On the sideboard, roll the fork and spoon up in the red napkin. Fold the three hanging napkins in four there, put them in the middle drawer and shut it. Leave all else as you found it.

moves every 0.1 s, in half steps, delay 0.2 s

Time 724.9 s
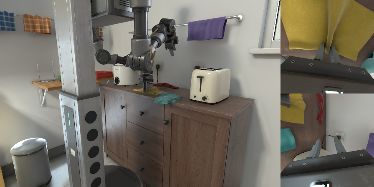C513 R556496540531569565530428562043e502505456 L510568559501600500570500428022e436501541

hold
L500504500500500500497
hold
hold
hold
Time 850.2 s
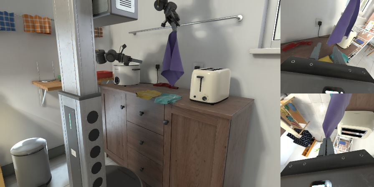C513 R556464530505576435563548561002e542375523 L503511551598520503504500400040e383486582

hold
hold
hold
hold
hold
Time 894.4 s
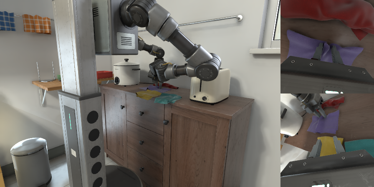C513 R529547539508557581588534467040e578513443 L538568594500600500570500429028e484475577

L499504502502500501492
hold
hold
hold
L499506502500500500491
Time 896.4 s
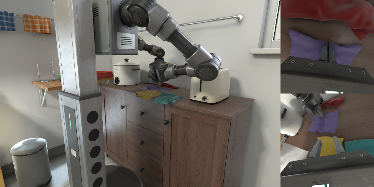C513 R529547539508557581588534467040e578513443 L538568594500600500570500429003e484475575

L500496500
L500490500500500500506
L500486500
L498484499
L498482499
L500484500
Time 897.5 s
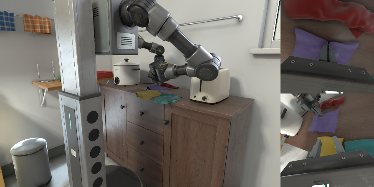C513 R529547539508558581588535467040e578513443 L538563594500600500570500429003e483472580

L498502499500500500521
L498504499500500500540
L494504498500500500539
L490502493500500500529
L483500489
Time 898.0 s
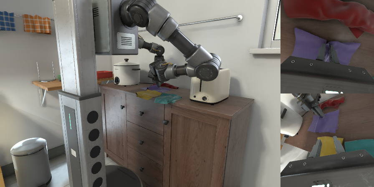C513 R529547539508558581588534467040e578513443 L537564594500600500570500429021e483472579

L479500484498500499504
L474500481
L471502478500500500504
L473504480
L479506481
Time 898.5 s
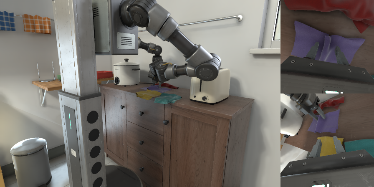C513 R529547539508558581588535467040e578513443 L533564591500600500570500429054e477472587

L484506487
L488508492
L492512494
L495514497
L497510498
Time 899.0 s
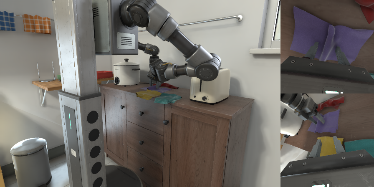C513 R529547539508558581588534467040e578513443 L528566586500600500570500429058e472474592

hold
hold
hold
L503498499500500500488
L504498501500500500476
L504498501
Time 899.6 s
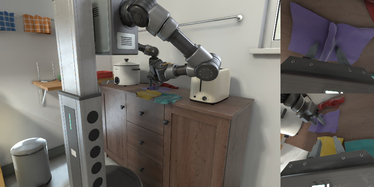C513 R529547539508558581588534467040e578513443 L527568586500600500570500429058e472475592

hold
hold
L500500500500500500490
L500500500500500500490
L499500497500500500497
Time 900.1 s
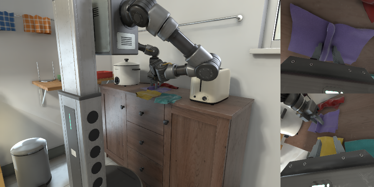C513 R529547539508558581588534467040e578513443 L528567586500600500570500428027e472475592

hold
L500500500
hold
hold
L500498500500500500490
L500498500500500500490
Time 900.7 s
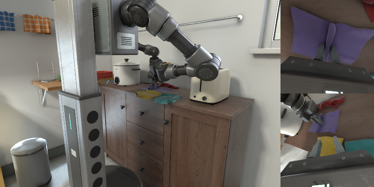C513 R529547539508558581588534467040e578513443 L528567586500600500570500429021e473475591

hold
hold
L498500499500500500495
L498500499500500500495
hold
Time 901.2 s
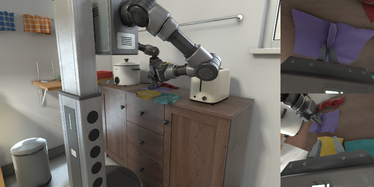C513 R529547539508558581588534467040e578513443 L528567586500600500570500428003e473475592

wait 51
L500500500500500500497
L500498500
L500490500
L499480502500500500504
L497470501
L497462501
L497458501e494466513
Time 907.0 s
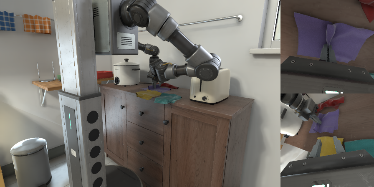C513 R529547539508558581588535467040e578513443 L528564586500600500570500429003e472473593

L496454499e493458514
L497450498e495452511
L495452497e499452509
L496468499e498468506
Le498490503
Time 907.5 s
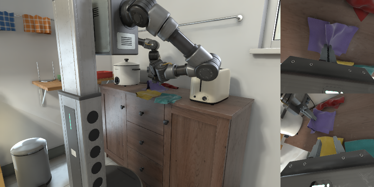C513 R529547539508558581588534467040e578513443 L527554586500600500570500428003e471464596

hold
hold
hold
L492476497500508500500e497464505
L484452495500514500500e491444513
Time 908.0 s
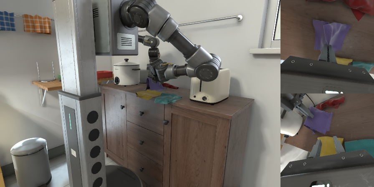C513 R529547539508558581588535467040e578513443 L526550586500600500570500428003e471460597

L479442496500516500500e483438518
L476452493500516500500e480446516
Re500500500 L476460493500516500500e481454514
L473472490499516502500
L470480487499522502500
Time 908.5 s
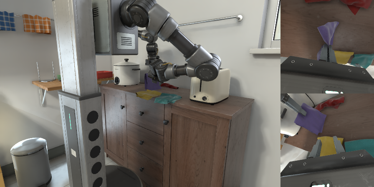C513 R529547539508557581588535467040e578513443 L522539585500600501561500421003e468448600

L465490484497530501500
L462490482497534501500
L457492479497536501500
L453494476499536502500
L452496475498536503500
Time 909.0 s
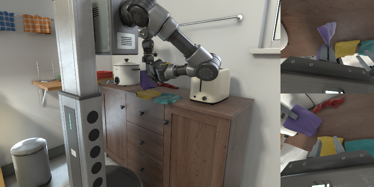C513 R529547539508558581588535467040e578513443 L514534581500600500541500409003e462443604

L451496472498536503500e481484511
L449496471497536501500
L452498471497534501500
L456500473499534502500
L457500471499534502500
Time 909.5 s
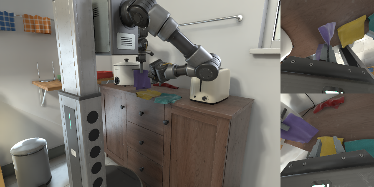C513 R529548539508558581588535467040e578513443 L501533574499600498509498400003e456440607

L458500472497534501500
L458502472497532501500
L460506474497532501500
L458508472497532501500
L458508472497532501500
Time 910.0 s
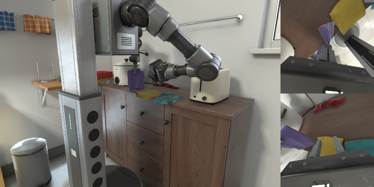C513 R529547539508558581588535467040e578513443 L489533567498600497478497403003e453440609

L459508471497532501500
L459510471497534501500e507502497
L461512472497534501500e508508496
L461514472497532501500e509512497
L459516471497532501500e512522493
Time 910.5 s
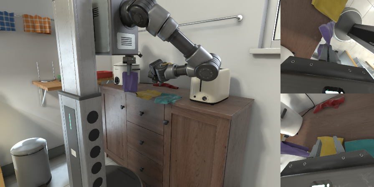C513 R529547539508558581588534467040e578513443 L478535559497600496449495414003e453441610

L465514472497530501500e513516494
L478510483499518502500e511514495
Le504506498
L498500499
L500500500500500500500
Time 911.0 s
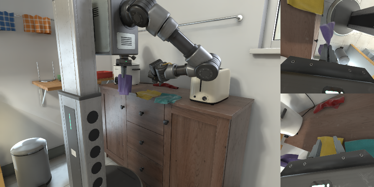C513 R529547539508558581588534467040e578513443 L469539552495600495429493430003e456445608

hold
hold
L497534498496500502500
L494566494494500506500
L495574497494500506500
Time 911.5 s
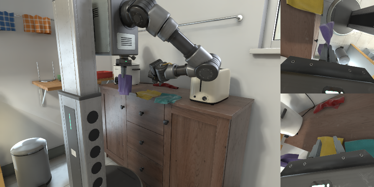C513 R529547539508558581588534467040e578513443 L469539552495600495429493430003e456446608

L497564498494500506500e496554499
L498550499494500506500e492540502
L500534500494500506500
L502520504495500504500
L509510508498500503500
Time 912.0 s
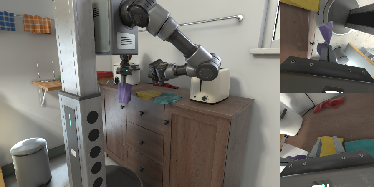C513 R529547539508558581588534467040e578513443 L468556551489599489429485431003e454462609

L516506515
L521504519499500502500
L523504523497500501500
L525504524496500502500
L527504525
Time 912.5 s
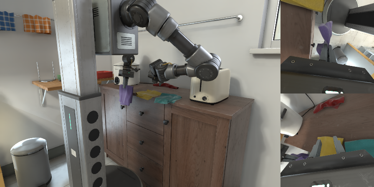C513 R529547539508558581588534467040e578513443 L471559554486598487430481431003e453464610

L527506528498500503500
L527506528498500503500
L530506527496500502500
L528506526496500502500
L526506527498500503500
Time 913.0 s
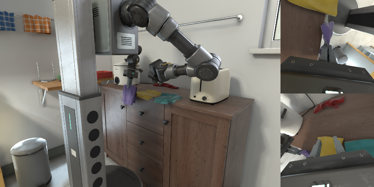C513 R529547539508558581588534467040e578513443 L478561561483597484430477432003e452464610

L522506524497500505500
L520504520494500506500
L518506517493500507500
L518506517493500507500
L516506515493500507500
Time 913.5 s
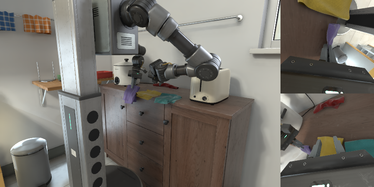C513 R529547539508558581588534467040e578513443 L485562568480596480431471433003e454464609

L513504513493500507500
hold
L502500501499500502500
L500500500
hold
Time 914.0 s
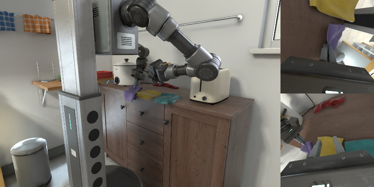C513 R529547539508558581588535467040e578513443 L489563571474593474433463435003e458465606

hold
hold
hold
hold
hold
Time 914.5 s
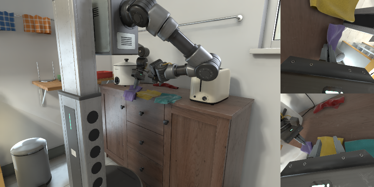C513 R529547539508558581588535467040e578513443 L489563571474593474433463435003e459465606

hold
hold
hold
hold
hold
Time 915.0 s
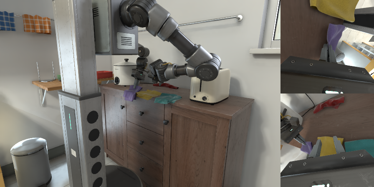C513 R529547539508558581588534467040e578513443 L489563571474593474433463435003e459465606

hold
L502502504496500507500
L504502508490500512500
L509502508486500514500
L509500508487500513500
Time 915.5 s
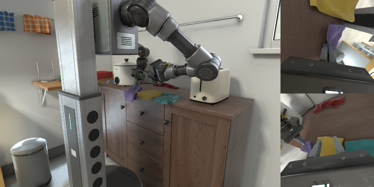C513 R529547539508558581588534467040e578513443 L489563572472592473434461436003e459465605

L507502507488502514500
L507502507488500514500
L507502507487500513500
L507502507487500513500
L504504508487500516500e553518434
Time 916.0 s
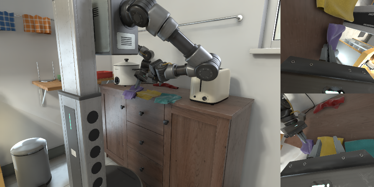C513 R529547539508558581588534467040e578513443 L491564574460584462440445442003e469468597

L509500508490500512500
L511496505494500506500
hold
hold
hold
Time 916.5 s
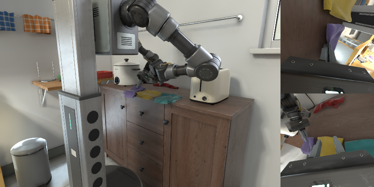C513 R529547539508558581588535467040e578513443 L494564576452575454447433448003e480473583

hold
R500500500
hold
hold
hold
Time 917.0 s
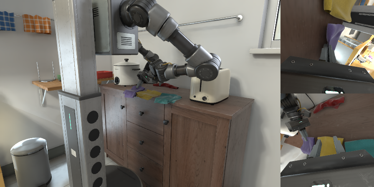C513 R529547539508558581588534467040e578513443 L493564576452574453447433448003e480473583

L500498500500500500510
L500496500500500500519
L500496500e501490506
L502498501500500500521e499488504
L506498506502500497500
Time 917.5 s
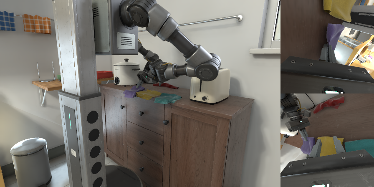C513 R529547539508558581588534467040e578513443 L493564576452575453447433448003e480472583

L511500512506500494500
L517502518506500494500
L520502520507500493503
L520502520509500489500
L523500523510500488500
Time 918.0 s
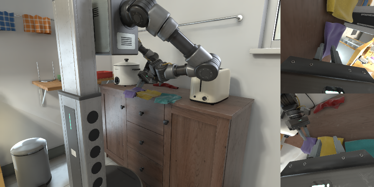C513 R529547539508558581588534467040e578513443 L496564578454577456445436446024e480470584

L525498524513500487500
L525496524514500486500
L520498520513500487500
L515496517513500487503
L509490511514500486500
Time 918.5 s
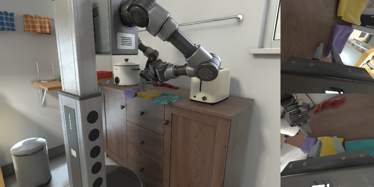C513 R529547539508558581588534467040e578513443 L502564584463586464438449440027e478467588

L507480507515500484500
L505470503517500482500
L503466502514500483500
L502476501508500488500
hold
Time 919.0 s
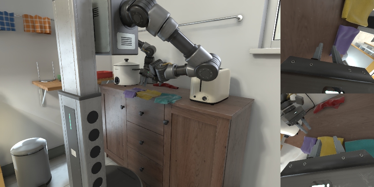C513 R529547539508558581588535467040e578513443 L505560587476594477433467434030e469460598

L500500500
hold
hold
B494500500
B483500500
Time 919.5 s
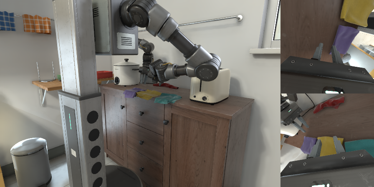C513 R529548539508558581588535467040e578513443 L505557587481596480431473433030e466456601

B471500500
B461500500
B451500500
B443500500
B439500500
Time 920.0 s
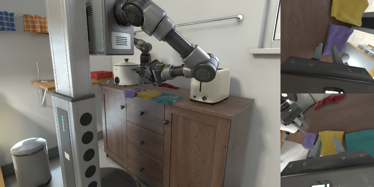C513 R522548531508558581588535467040e571513434 L498557579480596480431472433030e459457593

B435500500
B433500500
B435500500
B438500500
B446500500
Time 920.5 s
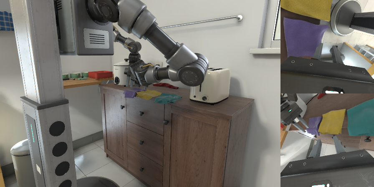C513 R500547506508558581588534467040e549513409 L476557553480596480431472433030e437457568

B452500500
B462500500
B473500500
B485500500
hold
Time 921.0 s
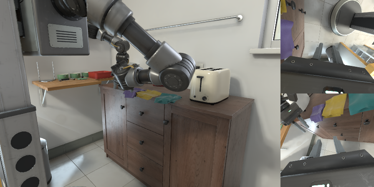C513 R482547484508557582588534467040e531513388 L458556532481596481431473433030e419457546

hold
hold
hold
hold
hold
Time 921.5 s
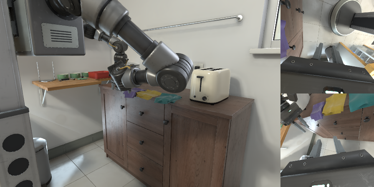C513 R480548482508558581588535467040e528513385 L456557530480596480431472433030e417457544

hold
hold
hold
hold
L504498508509500489500
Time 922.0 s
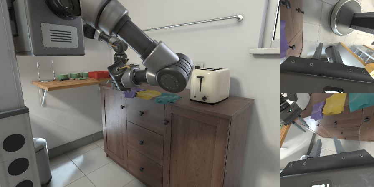C513 R480548482508558581588535467040e528513385 L456557529480596480431472433030e417457544

L511498517520500480503
L510496521524500475500
L510496521524500475500
L513494520524500475500
L514496519524500475500
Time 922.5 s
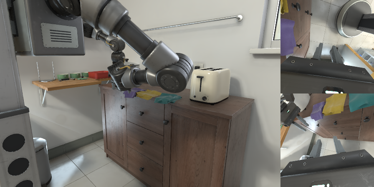C513 R480548482508558581588535467040e528513385 L457556532492599492429488431033e412455547

L512496518524500475500
L511496519524500475503
L511496519525500476500e491496506
L511498519525500476500
L511496519524500475500
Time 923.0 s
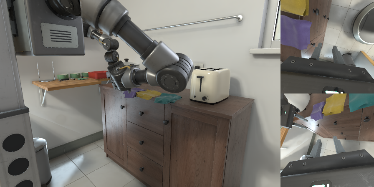C513 R480547482508558581588535467040e528513385 L461555538515598514430521432036e405453552

L511498519524500475500
L511498519523500477500
L511496519524500475503
L513496520524500475500
L512498518524500475504
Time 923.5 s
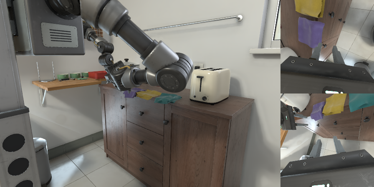C513 R480548482508558581588534467040e528513385 L464555543536587535438550440036e403456553

L513496520524500475500e478540507
L510496518523500477500e472544510
L504498512514500486500e481526507
Le491510503
hold
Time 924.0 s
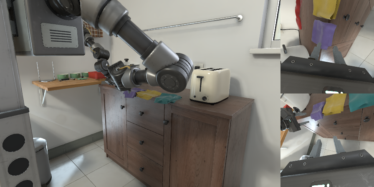C513 R480548482508558581588535467040e528513385 L467553548554567552452574453040e398465555

hold
L501498498
hold
R500504500
R500506500e500506500 L500500500e500504500
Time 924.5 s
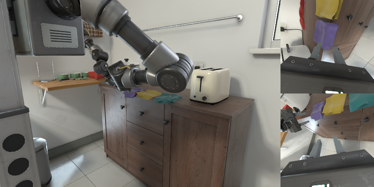C513 R480547482508558581588535467040e528513385 L467553549555564553454576455040e397466555

R500508500e500510500 Le500506500
R500510500e500512500
R500512500e500514500 Le499508502
R498516499e500516500
R500518500e500518500 L500498500e499512502
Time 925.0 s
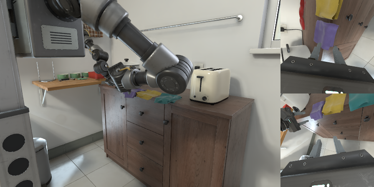C513 R480549482508558581588535467040e528515385 L467553548555564553454576455040e397467555

R500520500e500520500 Le499514502
R500522500e500522500 Le499514502
R500522500e500524500 Le499514502
R500526500e500526500 Le500514500
R500528500e500530500 Le502514501
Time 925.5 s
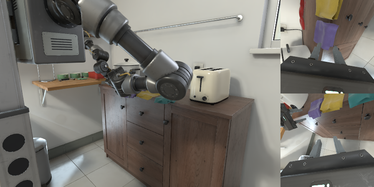C513 R480555482508558581588535467040e528520385 L467553548555565553454576455040e396470556

R500530500e500530500 Le503514499
R500532500e500532500 Le503514499
R500534500e500534500 Le506512499
R498536499e500536500 Le506512499
R498536499e500538500 L502498501e507510497
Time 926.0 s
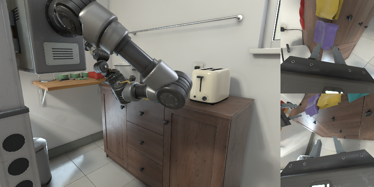C513 R480562482508558581588534467040e528528385 L467553548555564553454576455040e396473556

R500538500e500540500 Le507510497
R500540500e500542500 Le505510496
R500542500e500542500 Le505510496
R500542500e500542500 Le505508496
R500544500e500542500 Le503508495
